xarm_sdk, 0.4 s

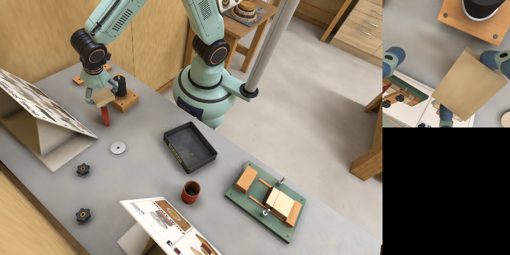R 351 -267 982, -17 -25 -95, 22 93 -29, 90, tips 0 -60 146, 44 26 146, -42 24 147. Base. Camera 757 289 1609, -59 -22 -77, -51 85 16
arm.set_servo_cartesian([351.1, -267.1, 982.0, -163.2, -5.7, 165.1])
arm.set_gripper_position(539)
arm.move_thumb(0.0, -59.6, 146.5)
arm.move_index(44.2, 25.8, 146.4)
arm.move_middle(-42.2, 24.0, 146.7)
base.move(0.0, 0.0, 0.0)

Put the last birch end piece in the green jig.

arm.set_servo_cartesian([344.2, -143.6, 983.1, -163.7, -5.1, 166.8])
arm.set_gripper_position(449)
arm.move_thumb(0.0, -59.8, 146.5)
arm.move_index(24.9, 23.2, 143.6)
arm.move_middle(-23.0, 22.0, 143.6)
base.move(-0.2, -0.2, 0.0)
